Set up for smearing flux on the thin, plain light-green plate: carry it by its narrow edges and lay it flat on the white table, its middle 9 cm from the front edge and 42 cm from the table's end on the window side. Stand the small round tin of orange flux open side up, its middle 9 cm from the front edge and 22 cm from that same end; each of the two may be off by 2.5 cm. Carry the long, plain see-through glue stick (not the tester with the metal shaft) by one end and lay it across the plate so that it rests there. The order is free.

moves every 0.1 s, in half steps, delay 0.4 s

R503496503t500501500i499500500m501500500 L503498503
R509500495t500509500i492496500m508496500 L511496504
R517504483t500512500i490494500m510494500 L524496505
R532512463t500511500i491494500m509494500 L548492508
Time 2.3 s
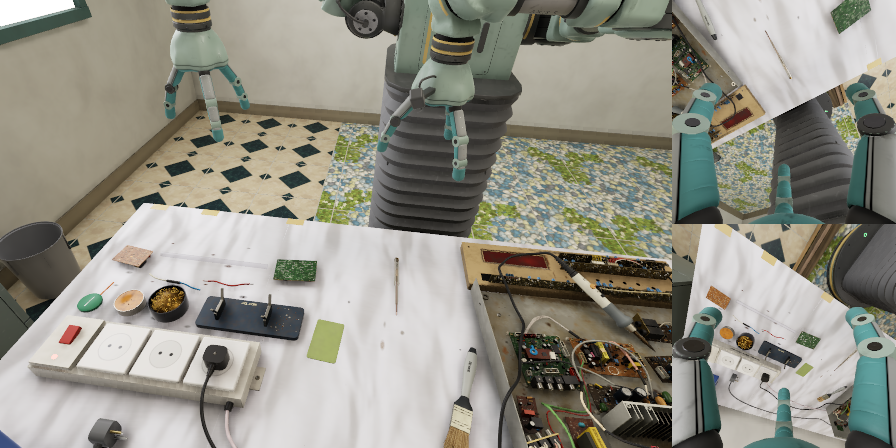C540 R444572415500600500599500487142t500418647i571541647m429541647e443495483 L544575392500600500401500513142t500582647i571459647m429459647e615518396

R546520443t500508499i491495499m509495499 L574490514
R560528425t500506500i491495500m509495500 L597488517
R571532414t500505500i491495500m509495500 L610488520
R571534412t500506500i490494500m510494500 L616486522
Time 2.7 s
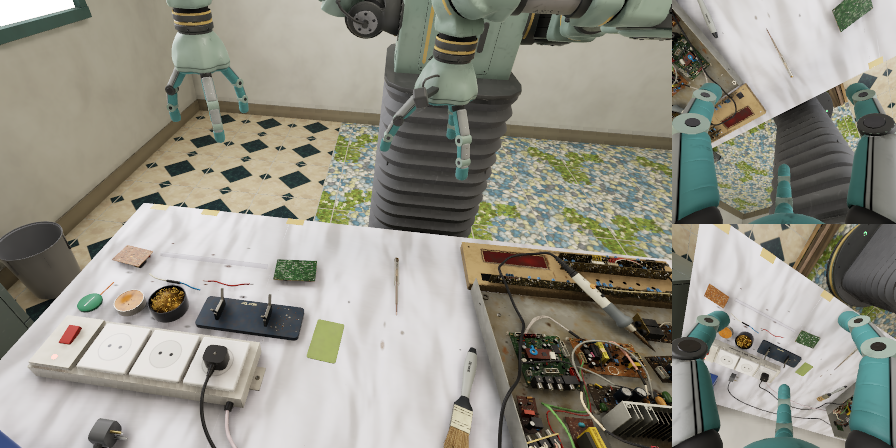C540 R445573413500600500599500487128t500428647i562536647m438536647e443495482 L546575393500600500401500513142t500582647i571459647m429459647e616518395

R568532415t500507500i490494500m510494500 L618486523
R555526431t500508500i490494500m510494500 L618486523
R541518450t500508500i490494500m510494500 L616486522
R526510472t500508500i496498500m504498500 L612486523
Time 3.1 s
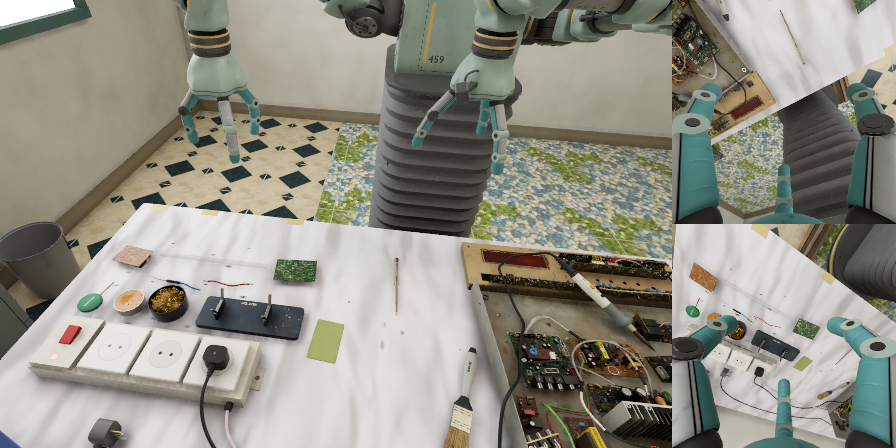C540 R455579399500600500599500487107t500436647i552530647m448530647e448494467 L562574395500600500401500513142t500582647i571459647m429459647e631517395

Rt500508500i496498500m504498500 L605488522
R505498498t500508500 L588490517
Rt500501500i497498500m503498500 L566492513
Rt500508499i487492497m513492497 L540494507
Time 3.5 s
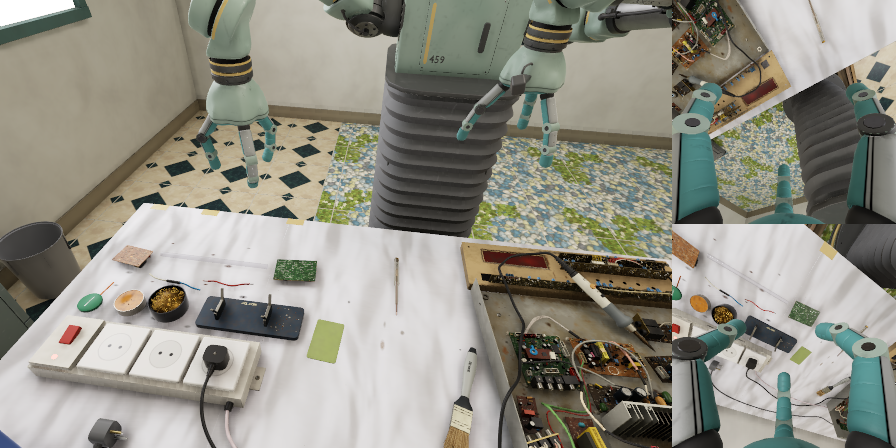C540 R464584387500600501599500487083t500445647i540523647m460523647e455496453 L583572399500600500401500513142t500582647i571459647m429459647e651515398

Rt500504500i499499500m501499500
Rt500509499i492496498m508496498
Rt500501500i506503501m494503501 L501498503
Rt500499500
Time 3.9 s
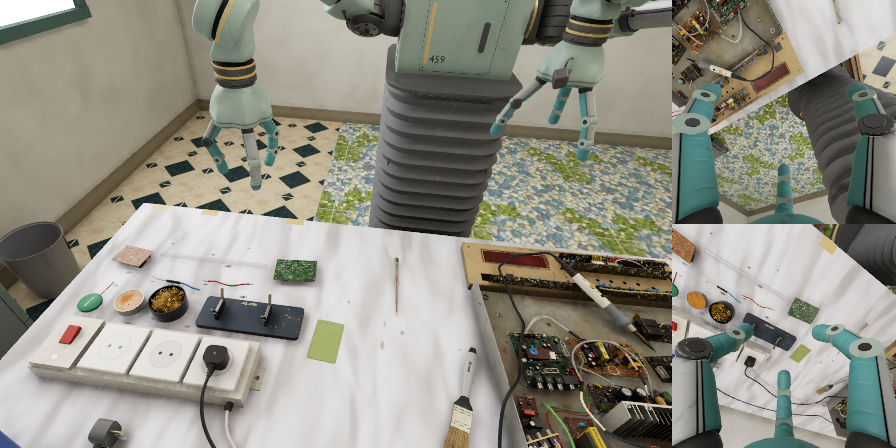C540 R465584386500600500599500487074t500452647i537522647m463522647e456497451 L597570402500600500401500513142t500582647i571459647m429459647e667515404

Ri506503501m494503501
hold
hold
R503494503 L503496503
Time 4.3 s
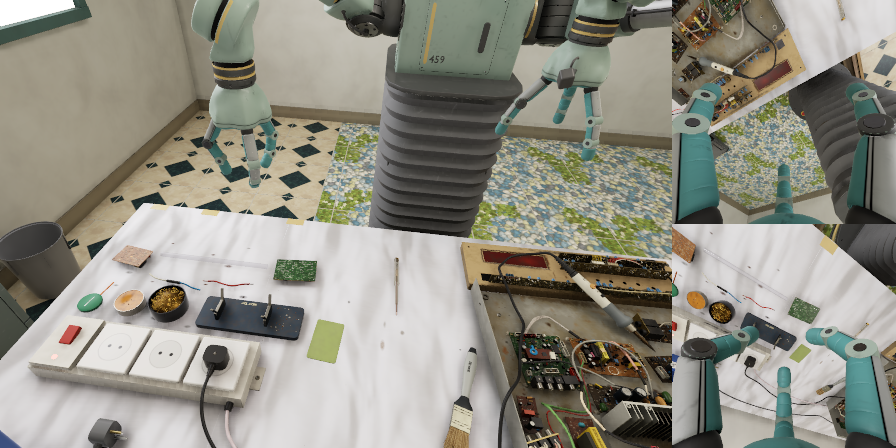C540 R465584386500600500599500487062t500459646i533519646m467519646e456497451 L599570402500600500401500513142t500582647i571459647m429459647e669515405

hold
L502496505
R503496503
hold
hold
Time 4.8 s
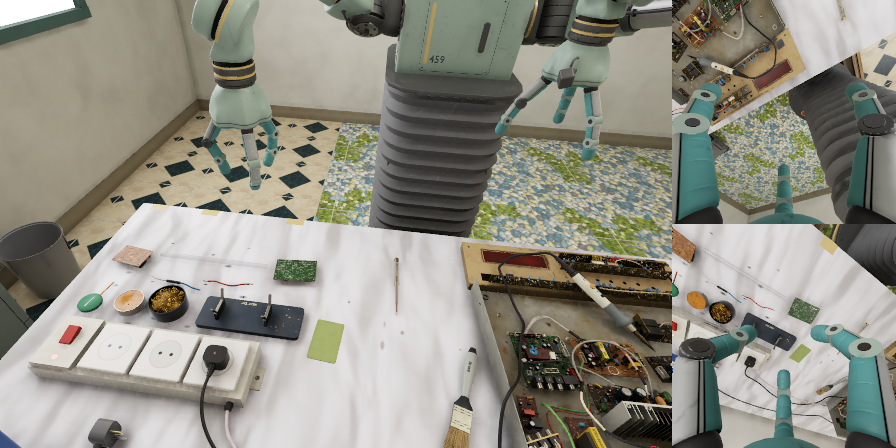C540 R465584386500600500599500487070t500457646i537521647m463521647e456497451 L599570402500600500401500513142t500582647i571459647m429459647e669515405

hold
hold
R504494501499500497500
R506490500496500494500
R510482497491500490500
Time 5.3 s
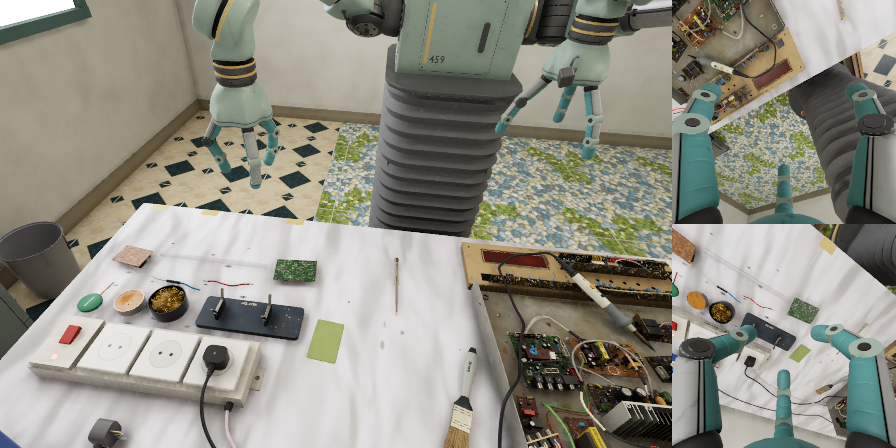C540 R465583386500600500599500487070t500457646i537521647m463521647e456496451 L599570402500600500401500513142t500582647i571459647m429459647e669515405

R511476494489500485500
R514470491484498481500
R516460487482498476500
R517452485477498471500
R513442484473498470500
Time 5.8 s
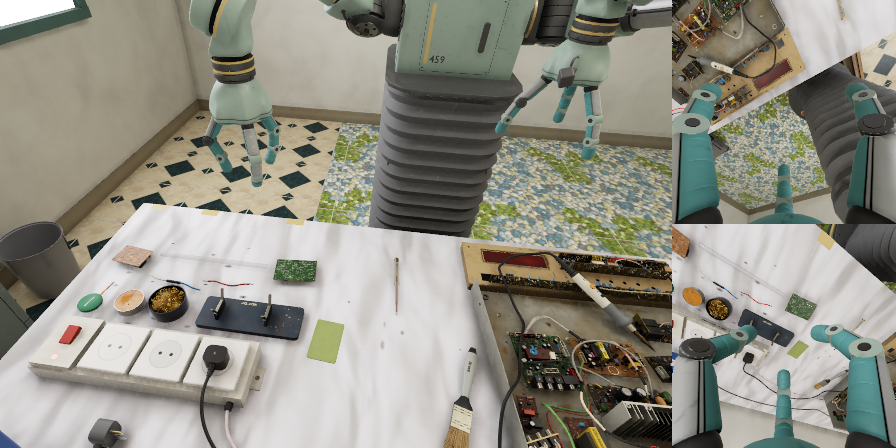C540 R466582386504600497599496487070t500457646i537521647m463521647e455497452 L599570402500600500401500513142t500582647i571459647m429459647e669515405

R500434489470498473500
R472432500467494480500
R436444515468492494500
R406464532472490506500e467518573
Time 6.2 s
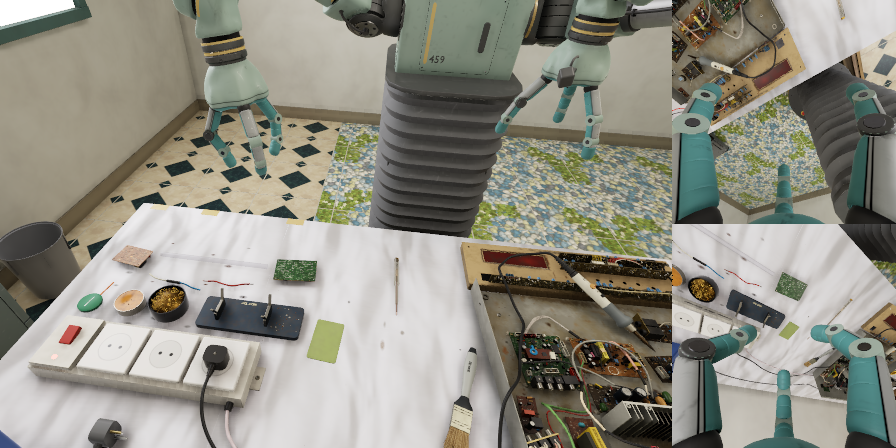C540 R469575383519597486597479489070t500457646i537521647m463521647e450499458 L599570402500600500401500513142t500582647i571459647m429459647e669515405

R390482545477490515500e471516573
R387492552479488520500e476518572 Le500508496
R387502557480486522500e476524572
R392512561482484523500e477534570
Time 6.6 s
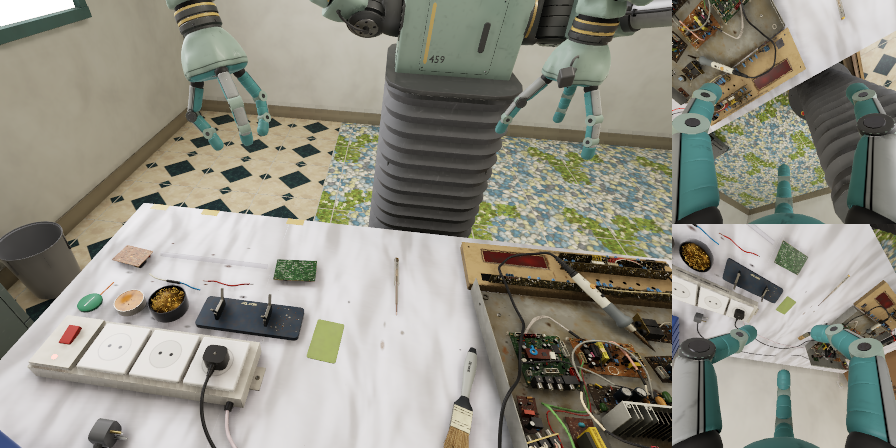C540 R463565382529590468595469498070t500457646i537521647m463521647e443502469 L599570402500600500401500513142t500582647i571459647m429459647e669515405

R400522564483480521500e477542568
R409534563483478521500e479550565
R420544561483476521500e481556559
R434556553485472522500
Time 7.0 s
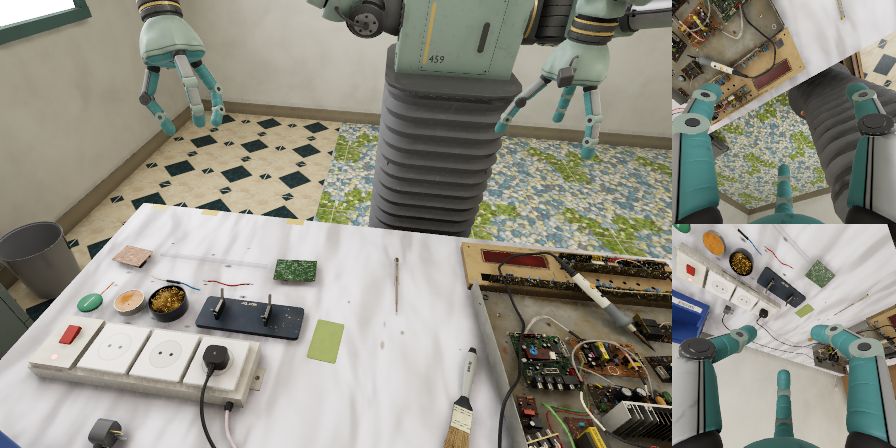C540 R442564391522588459597480509070t500457646i537521647m463521647e437506484 L599570402500600500401500513142t500582647i571459647m429459647e669516405

R449566547486468520500
R464578535487464521500
R482584523486460520500
R501588509485456522500e493586508
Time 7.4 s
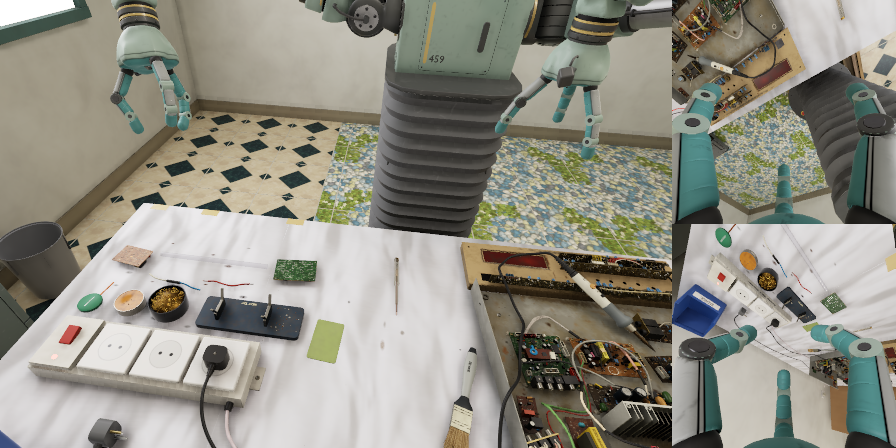C540 R426571401518586452597494524070t500457646i537521647m463521647e433515497 L599570402500600500401500513142t500582647i571459647m429459647e669516405

R519590495485452522500e495594496
R536590480485446522500e497600480
R551584464484442524500e502594467
R566576447482438525500e506592451
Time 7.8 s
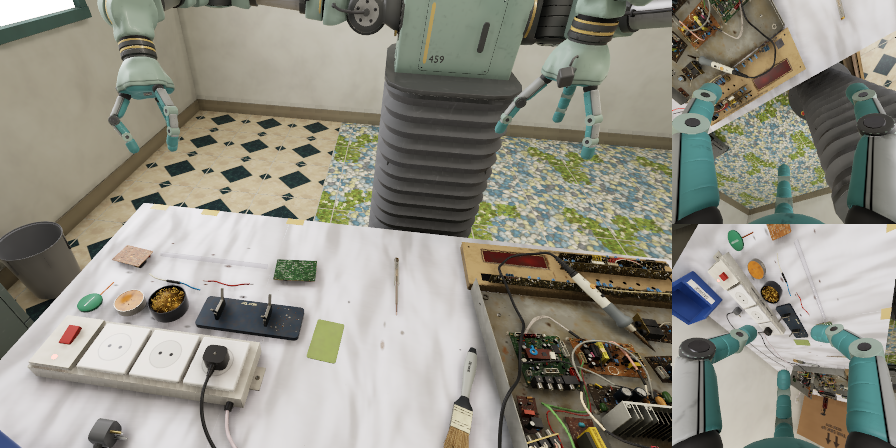C540 R419585406519584448589508545070t500457646i537521647m463521647e431529503 L599570402500600500401500513142t500582647i571459647m429459647e669516405

R581568431478434528500e510582437
R591554422477432530500e514574426
R598542414477430532500e517560412
R604528410476430534500e520546405
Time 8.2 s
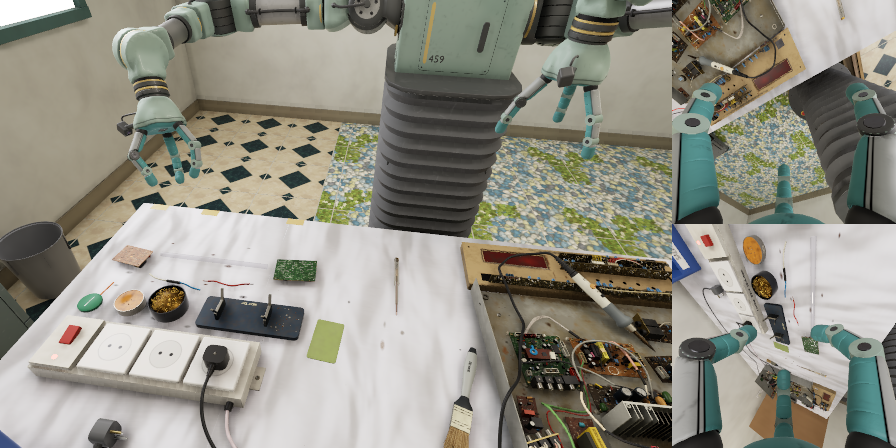C540 R425601401525581447568524570070t500457646i537521647m463521647e430545501 L599570402500600500401500513142t500582647i571459647m429459647e669516405

R610518408475428537500e524536400
R613512409476426540500e529524395
R614508412477426542500e534518393
R613504416480426544500e538502388
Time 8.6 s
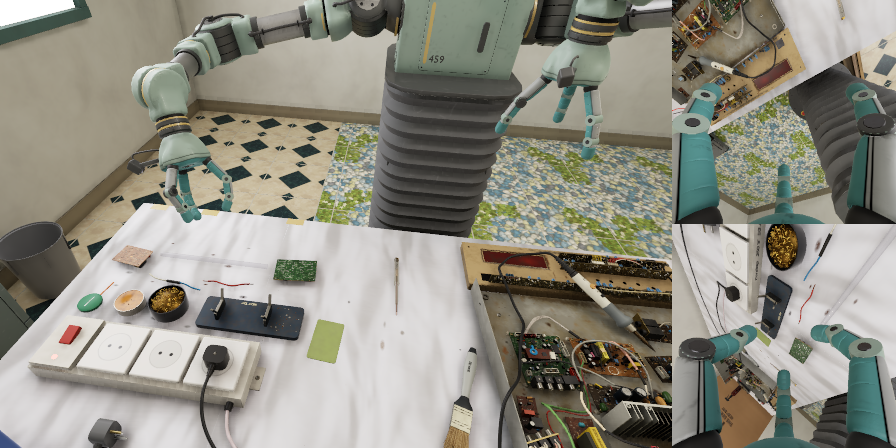C540 R441611387532580449528544586070t500457646i537521647m463521647e432558489 L599570402500600500401500513142t500582647i571459647m429459647e669516405

R613500422482426546500e542492388
R610498429485426548500e547480385
R605496441486426551500e550476395
R596494448488428551500e553468398
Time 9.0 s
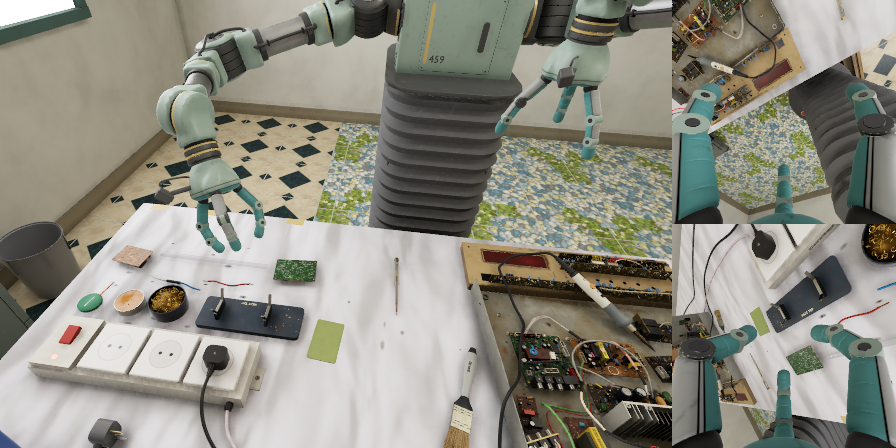C540 R461614371535581453477557579070t500457646i537521647m463521647e437562472 L599570402500600500401500513142t500582647i571459647m429459647e669516405

R586488452488432551500e554462407
R573482456491438550500e556458412
R561476460492442548500e554452423
R551474464492446548500e553452431
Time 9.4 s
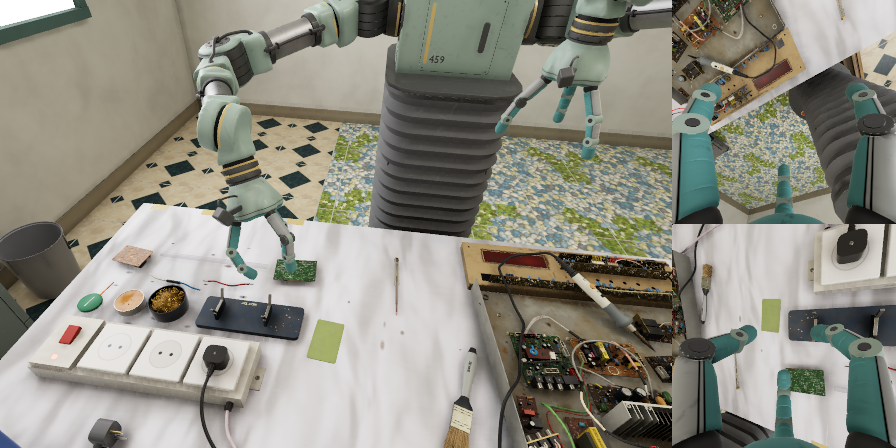C540 R480615358530587460430549552070t500457646i537521647m463521647e444560453 L599570402500600500401500513142t500582647i571459647m429459647e669516405

R541470467492450546500e552452439
R533468470494456543500e548454448
R526466474493462538500e543460457
R518470477495466535500e537460465
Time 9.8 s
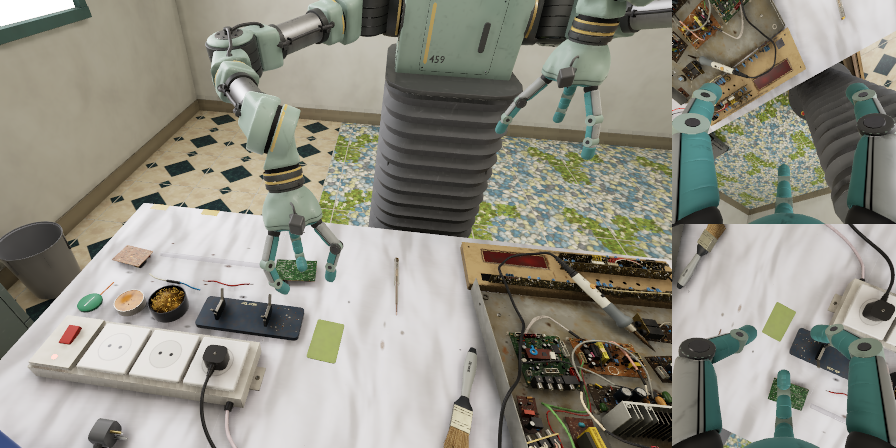C540 R492612351517592464405525518070t500457646i537521647m463521647e453552438 L599570402500600500401500513142t500582647i571459647m429459647e669516405

R514470480495472530500
R511472483496476526500
R509476488496482520500
R506482491498488516500
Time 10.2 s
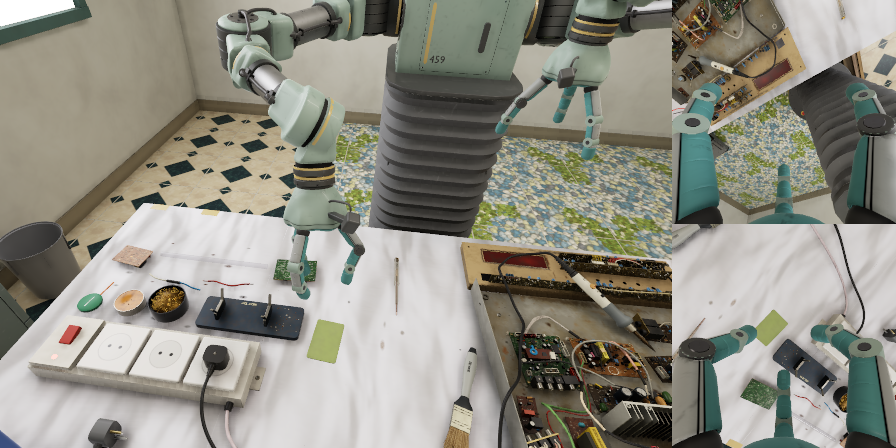C540 R497607345503593463400499491070t500457646i537521647m463521647e461544429 L599570402500600500401500513142t500582647i571459647m429459647e669516405

R503488497498492510500
hold
hold
hold
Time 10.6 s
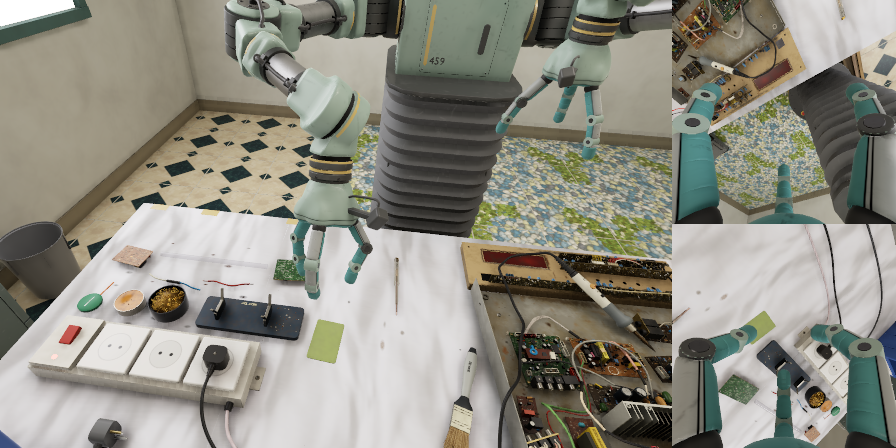C540 R499603342494592461404484477070t500457646i537521647m463521647e466538425 L599570402500600500401500513142t500582647i571459647m429459647e669516405

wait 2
R499498502
hold
R499498502
hold
